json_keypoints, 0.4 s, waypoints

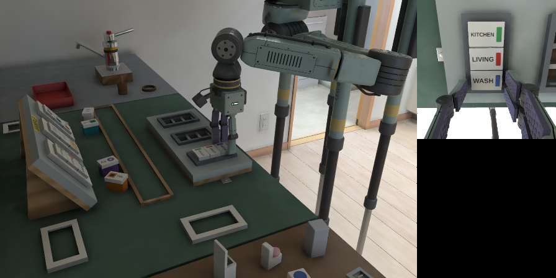R 520 190 62, 0 0 -100, -2 -100 0, 53. Base. Camera 946 974 540, -38 -80 -47, -90 43 0
{"arm": {"points": [520.0, 189.9, 181.7, 520.5, 226.3, 61.6, 519.3, 152.9, 61.8]}, "base": [0.0, 0.0, 0.000]}

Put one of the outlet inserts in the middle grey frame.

{"arm": {"points": [520.4, 187.3, 193.7, 521.1, 223.6, 73.6, 520.6, 150.3, 73.8]}, "base": [-0.3, 0.2, 0.000]}
